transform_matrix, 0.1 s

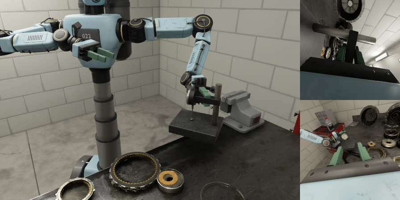R 361 214 341, 18 95 -26, 98 -19 0, 46. L 376 597 199, 94 34 -1, 1 -1 100, 24. Camera 1130 557 536, -89 -21 -42, -22 98 -2
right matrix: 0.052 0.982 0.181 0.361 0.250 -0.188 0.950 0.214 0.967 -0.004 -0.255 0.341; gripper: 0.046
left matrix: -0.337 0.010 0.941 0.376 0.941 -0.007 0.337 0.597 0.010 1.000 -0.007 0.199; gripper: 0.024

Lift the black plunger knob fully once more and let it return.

right matrix: 0.050 0.982 0.183 0.359 0.247 -0.189 0.950 0.211 0.968 -0.003 -0.252 0.342
left matrix: -0.344 -0.004 0.939 0.372 0.939 0.004 0.344 0.627 -0.005 1.000 0.003 0.211; gripper: 0.000
